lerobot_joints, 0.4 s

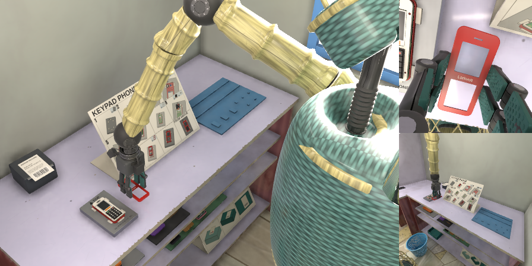R joints 121 -10 21 99 -33 -25 56, 711 39 68, 1 0 -100, -13 -99 0, 49. Torso joints 741. Camera -107 826 1264, 43 -62 -65, -82 -58 1
{"j1.pos": 121.0, "j2.pos": -9.6, "j3.pos": 21.0, "j4.pos": 99.0, "j5.pos": -32.9, "j6.pos": -25.2, "j7.pos": 56.5, "grip.pos": 44, "t1.pos": 741.1}

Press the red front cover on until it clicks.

{"j1.pos": 118.3, "j2.pos": -14.0, "j3.pos": 24.7, "j4.pos": 90.8, "j5.pos": -31.9, "j6.pos": -30.6, "j7.pos": 57.3, "grip.pos": 35, "t1.pos": 741.8}
